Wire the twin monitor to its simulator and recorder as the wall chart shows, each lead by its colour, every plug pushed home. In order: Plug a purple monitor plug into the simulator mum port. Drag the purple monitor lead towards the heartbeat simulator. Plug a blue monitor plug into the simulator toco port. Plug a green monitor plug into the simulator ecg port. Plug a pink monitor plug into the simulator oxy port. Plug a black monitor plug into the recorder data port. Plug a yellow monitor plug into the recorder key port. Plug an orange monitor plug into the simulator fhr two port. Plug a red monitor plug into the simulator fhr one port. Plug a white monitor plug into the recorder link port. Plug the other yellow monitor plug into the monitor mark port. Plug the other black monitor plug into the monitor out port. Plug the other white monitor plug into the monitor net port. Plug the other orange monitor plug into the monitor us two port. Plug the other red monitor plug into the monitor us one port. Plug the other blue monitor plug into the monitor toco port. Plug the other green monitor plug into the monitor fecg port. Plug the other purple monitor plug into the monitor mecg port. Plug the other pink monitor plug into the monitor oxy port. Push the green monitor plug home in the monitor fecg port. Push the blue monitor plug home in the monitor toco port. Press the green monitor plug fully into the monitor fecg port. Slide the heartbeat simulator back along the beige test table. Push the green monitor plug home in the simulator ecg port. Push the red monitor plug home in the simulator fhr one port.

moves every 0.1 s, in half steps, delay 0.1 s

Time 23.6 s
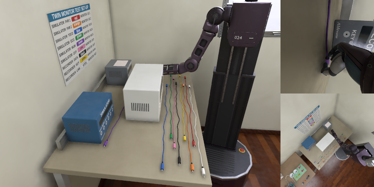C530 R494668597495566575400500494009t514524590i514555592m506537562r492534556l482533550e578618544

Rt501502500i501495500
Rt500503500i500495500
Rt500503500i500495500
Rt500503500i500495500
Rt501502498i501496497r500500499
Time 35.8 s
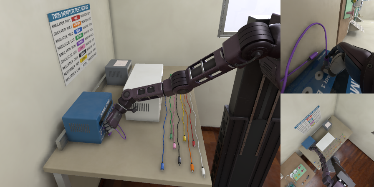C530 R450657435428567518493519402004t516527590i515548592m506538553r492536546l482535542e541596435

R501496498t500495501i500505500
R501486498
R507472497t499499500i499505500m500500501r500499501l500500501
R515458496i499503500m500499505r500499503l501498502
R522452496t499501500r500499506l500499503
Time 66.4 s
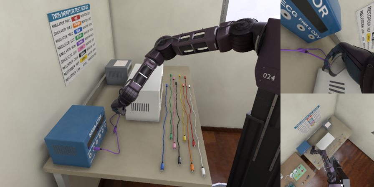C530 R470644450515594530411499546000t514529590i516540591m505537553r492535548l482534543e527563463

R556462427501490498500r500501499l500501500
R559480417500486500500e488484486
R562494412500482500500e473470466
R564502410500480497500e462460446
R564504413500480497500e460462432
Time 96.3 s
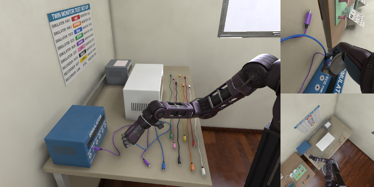C530 R472651401432566533472518406004t515525592i516545592m505538553r491536547l482535542e565630433

R407502427501476498500
R421512449500482500500
R435524471500488500500t501523485
R453530491
R468526500
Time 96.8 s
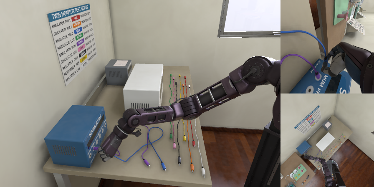C530 R452655389429566525485520403004t515525592i516545592m505538553r491536547l482535542e547622422

R487516501
R498506499t501521487i504482485
Rt500516491i503485490m500501499
Rt499511494i502489493r500501499
Rt500511494
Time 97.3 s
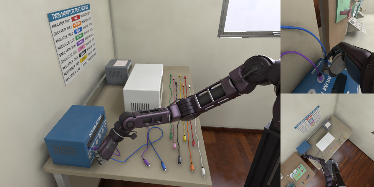C530 R450657390429566524485519403004t513525592i516546593m505538552r491536547l482535542e546622420

Ri502489492
R504498501
hold
hold
hold
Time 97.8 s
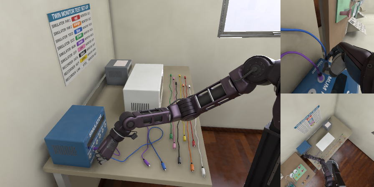C530 R450657390429566524485519403004t512525591i515546593m505539552r491537546l482535542e546622421

R496498502499488494500
R489496502499480492500
R487496501499484494500t504512494i503487491m500499501r500500501
R488500496500494497500t503511495i502488492
R492502494
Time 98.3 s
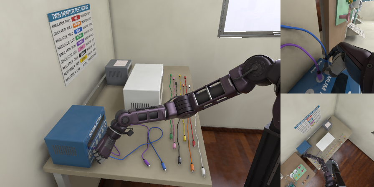C530 R447657390430569517495519402004t513525591i516546593m505538553r491537547l482535542e542618419

R492500494
R494498498i501489492
R495496504
R495496507t503512495i501488492
R494496505t503514493i502486490
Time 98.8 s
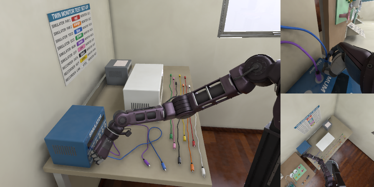C530 R446657390430570517495519402004t513525591i516546592m505538553r491537547l482535542e540616417

R495498504t503516492i503484488
Rt503518491i504483487
Rt503520489i504481485
Rt504522487i505480483
R497498500
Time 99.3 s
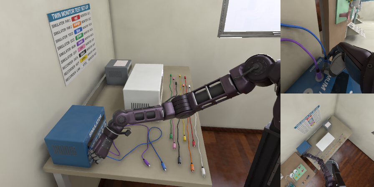C530 R445657390430570517495519402004t514525591i516546592m505538553r491537547l482535542e540616417

R496498499500506500500
R494496498500512500500
R490496500
R490496503502504501500
R492498504516500499500
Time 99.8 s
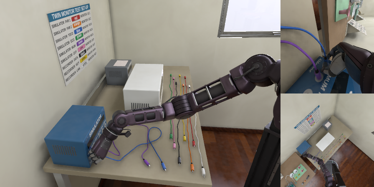C530 R445657390431570520490519402004t515525592i516546591m505538553r491537547l482535542e539616416

R492500504530500496500
R490500503538502495500
R492498504535502495500t501523486i505481485
R492498504508500499500
R491496506480500503500
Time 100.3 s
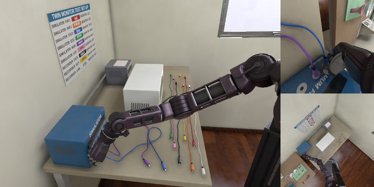C530 R444657390434566535492541409004t517525592i516545591m505538553r491537547l482535542e536613413

R490496507465502507500
R489496509467502508500
R487498508490500503500
R488500506516500499500
R491498506506502499500t499522486
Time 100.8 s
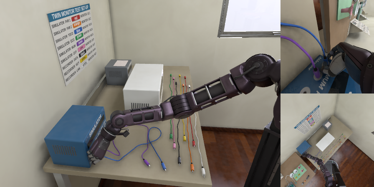C530 R443657390432569526491527404004t517525592i516546591m505538553r491537547l482535542e537614414

R491498506483502503500
R494498505480500503500
R498500503490500503500
R502500501
R503500500
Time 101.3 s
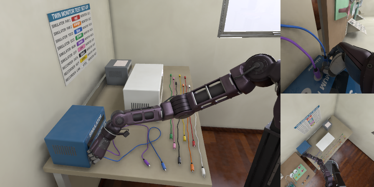C530 R443657390431570520490518402004t516525591i516546592m505538553r491537547l482535542e538615415

hold
hold
R502500504t499517491i504484489
R503500507t499506497i501494497
R503500507t500499500i500501500
R503498507t501496500i500503500
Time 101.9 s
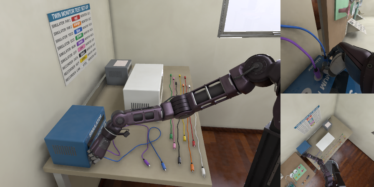C530 R443657390431570520490518402004t516526591i515547592m505538553r491537547l482535542e538615416

R504486505t501494500i500504499
R506470502t499496499i499508499m500499504r500498502l500499503
R513458499t499501499i499507499m500499506r500499503
R521452495t498503500i499504500m500499506r500498505l501498505e511506520
R523456495t499503500i500500501m500500505r500499503l500499502
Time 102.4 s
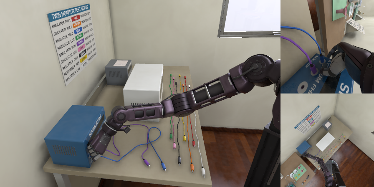C530 R445649391431570520490519402012t515522591i514556591m505536558r491535550l482534546e540615420

R523468495l500500501
R515482496i500499500m500500502r500500502l500500501
hold
Rm500500501
Rr500500502l501500501
R503496502t500499500i500501500l501500501
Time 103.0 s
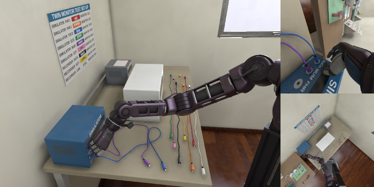C530 R448645390431570520490519402009t515524591i514555592m505536562r492534554l482533548e542616422

R508488513500504500500l500500501
R516480526499508502500l500500502
R524470539499512502500l500500501
R529462550499516502500
R535452564498520503500
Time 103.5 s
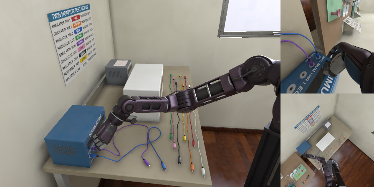C530 R452640398432569525482518403011t515523591i514556592m505536562r492534555l482533550e545616430

R540446575498522503500
R543442582498524503500e541494553
R545438586498526503500e540496548
R545438586496528502500
R545438586496528502500
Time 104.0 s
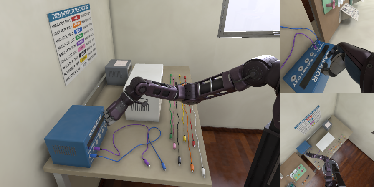C530 R463625419437568537461514409011t515523591i514556592m505536562r492534555l482533550e556615444

R543440582498526503500e537476551
R540446575498524503500e537462558
R533454565499520502500e531462549
R526462550499516502500e525468537
R519470538499514502500e520470531
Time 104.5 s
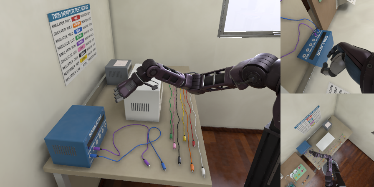C530 R472612438443568547444510418011t515523591i514556592m505536562r492534555l482533550e564608456

R515480528500510500500e516474526
R508490513e508484513
R503496502500502500500e502494504
hold
hold
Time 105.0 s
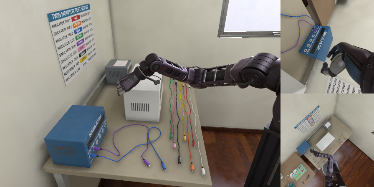C530 R474609442445568549440510420011t515523591i514556592m505536562r492534555l482533550e566604459

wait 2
B499498497
B497491487
B494482472
B490472458
B487465446
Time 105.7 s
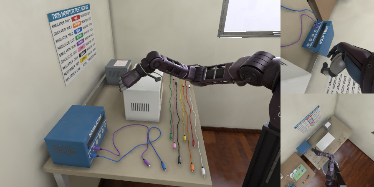C530 R477609460449568553435510425011t515523591i514556592m505536562r492534555l482533550e570604471

B484459436
B482455429
B481452426
B481452425
B482454429
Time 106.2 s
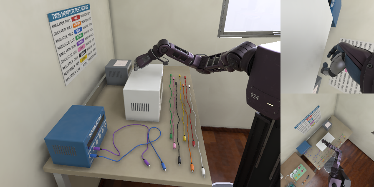C530 R498610524464568564418510444011t515523591i514556592m505536562r492534555l482533550e591604510

B484458435
B486464443
B489471455
B492480469
B496489484
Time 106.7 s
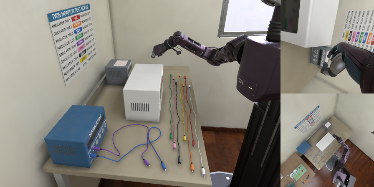C530 R524609566477568570409509460011t515523591i514556592m505536562r492534555l482533550e613604534

hold
hold
hold
hold
R500500503
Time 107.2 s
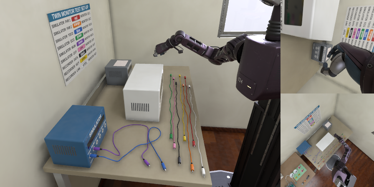C530 R525609567477568570408510461011t515523591i514556592m505536562r492534555l482533550e614604535

hold
hold
R501500498
R509512511500504500500
R519526526500510503500
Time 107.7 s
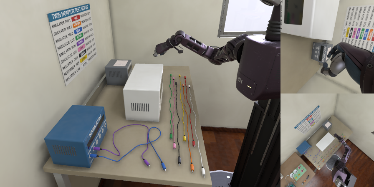C530 R526610568478568570408509462011t515523591i514556592m505536562r492534555l482533550e614605535

R529542538500516503500
R539552549502520504500
R546564562502524504500
R553576574502528504500
R558582580501530506500
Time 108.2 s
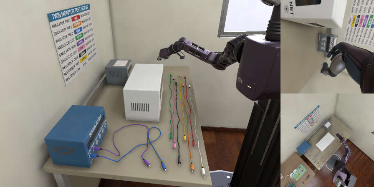C530 R536625583489567574402506480011t515523591i514556592m505536562r492534555l482533550e620613529

R560582582503530507500
R558580578504530505500
R554576573502528504500
R546566562502524504500
R539554552502520504500
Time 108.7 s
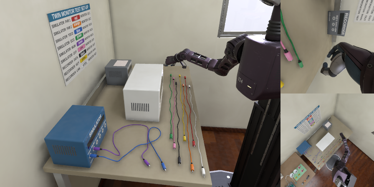C530 R551645603505566575400502505011t515523591i514556592m505536562r492534555l482533550e620619525

R528540540503516502500
R519526526502512501500
R509512511
hold
R498498499
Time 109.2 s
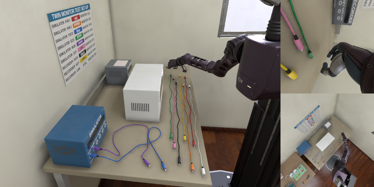C530 R556652610510566575401500513011t515523591i514556592m505536562r492534555l482533550e618620525

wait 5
R498498496
hold
hold
hold
R498514499
R496530499
R494544501502502501500
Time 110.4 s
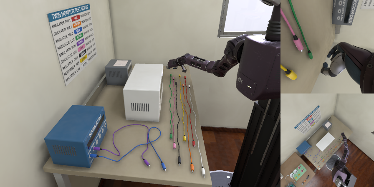C530 R556654610510566575401500513011t515523591i514556592m505536562r492534555l482533550e616620524

R494552501
R496550499
R497540498
R500532497
R501524496
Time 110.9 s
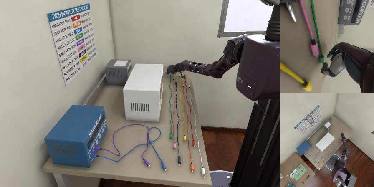C530 R555666610511565575401500514011t515523591i514556592m505536562r492534555l482533550e612621523

R501514496
R500504497
Rt500499500
hold
Rt501505500i501495500
Rt501504500
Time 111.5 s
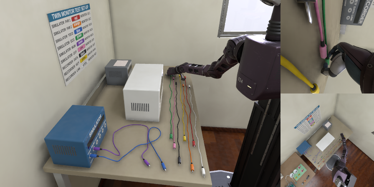C530 R555668610510565575401500514011t514523590i514556591m505536562r492534555l482533550e611621523

hold
Rt500502500i500495500
Ri500495500
Rt500502500i500495500
Rt501502499i501497498
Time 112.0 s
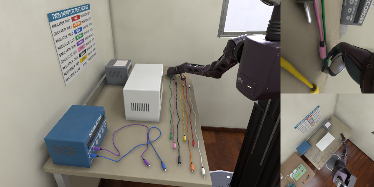C530 R554668610510565575401500514004t514527590i515550592m505536562r492534555l482533550e611621523

Rt501510494i502490493m500500498r500500498l500500498
Rt503517490i504484488m500500497l501500498
Rt503518489i504483488r500500498
R500496497t503520489i504481488m500500497r500500498l501501498
R500482497r500500498
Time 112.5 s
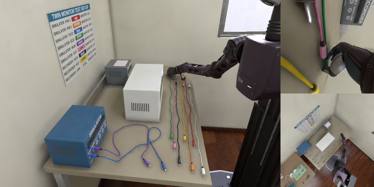C530 R555668610510565575401500514003t515528590i515549591m506536559r492534553l483533548e611621523

R501462496t503518490i504483489m500500497r500500498l500500498
R506442482500496500500t502514492i503487491r500500498l500500498
R512436462500490500500t501509495i502491494m500500497r500500498e554506489
R524450429500480500500t500510494i502490494r500500498l500500498e582510475
R535472399498472499500t501512493i503488493m500500498r500500498e603508465
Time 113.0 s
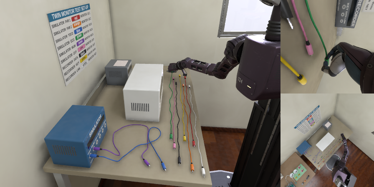C530 R557656603505565575400500507003t515527590i516548592m506536555r492534550l482534545e623623521

R542484382500466497500t501515492i502487491m500501498r500501498l500501498e615496459
R542488378500464497500t502517491i504485490l500501499e613484458
R542490375498464499500t502518489i504483488r500501499e608472459
R542492375497464498500t503520488i504482487r500501499l500501500e602462460
R541492377497462498500e594452461
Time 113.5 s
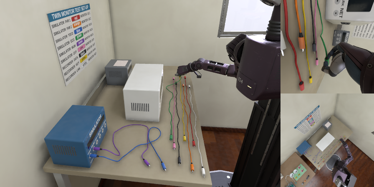C530 R568653572484566573403502477003t515528590i515548592m506537553r492535548l482535543e651619510

R541492377497462498500e582462450
R539492383498466499500t502520487e566482434
R537492389498468499500e552492427
R531492404498470499500e543484442
R524494421498474499500e538472463
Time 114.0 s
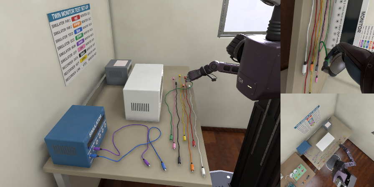C530 R578650544465567565414504450003t515528591i515549592m506537553r492536547l482535543e668613494

R517498441498482499500e531470480
R512498459498488499500
R505500476t501518489i504483488
R500500490t501514492i503487492m500501499r499501499l500500499
Rt500509495i502491495
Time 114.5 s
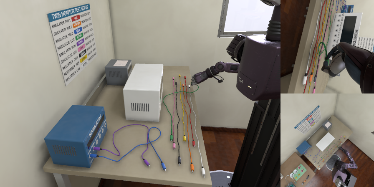C530 R581650535459568561419504442003t515528591i515549592m506538553r492536547l482535543e673609490

hold
hold
hold
hold
R497500498
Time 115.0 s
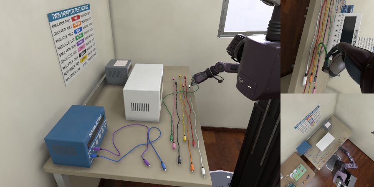C530 R581650535459568561419504442003t514528590i516549592m506538552r491537546l481535542e673609490

hold
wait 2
B500501503
B502505510
B504510522
B507515534
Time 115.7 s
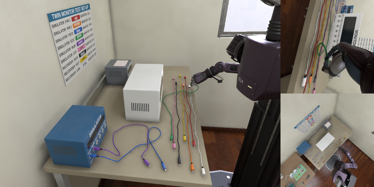C530 R578650533458568560420503440003t514528590i516549592m506538552r491537546l481535542e670609489

B509519545
B510524554
B511528563
B512531570
B513534576
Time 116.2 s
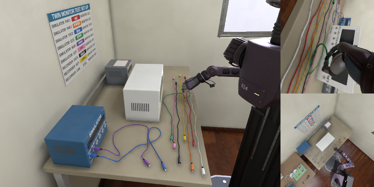C530 R556650507447568551433503426003t514528590i516549592m506538552r491536546l481535542e654609482

B514535578
B514536580
B514536580
B513535579
B513533575
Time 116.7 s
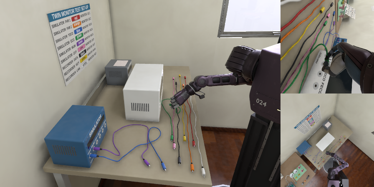C530 R534650462435568534457504410003t514528590i516549592m506538552r491537546l481535542e634609466

B512531569
B511528562
B509523553
R500500500499498502500 B508519544
B506514533
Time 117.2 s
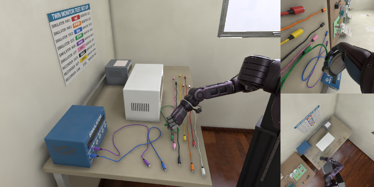C530 R525650423429568518479504402003t514528590i516549592m506538552r491537546l481535542e623609451

R500500500500500500500 B504509521
B502504510
hold
Rt502509496i501491494m500499501l500500501
hold
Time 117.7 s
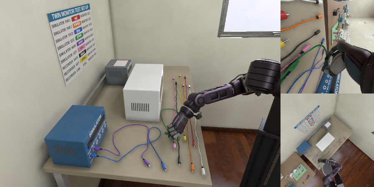C530 R524650414428568514484503401003t514528590i516549592m506538552r491537546l481535542e621609448

hold
hold
R482500497
R463500501
R440500502e446534496
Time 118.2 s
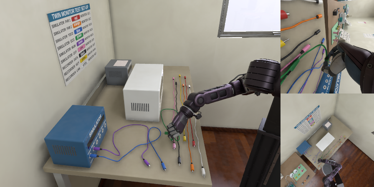C530 R522650414428568514484503401003t515527590i515548592m506537553r491537547l481535543e617610449

R426500504e435556481
R407500503t501511495i502490494e415556479
R394500504l501500500e398534491
R383500505t501513494i502488493e385514499
R381500506t502515492i503487491e382502497
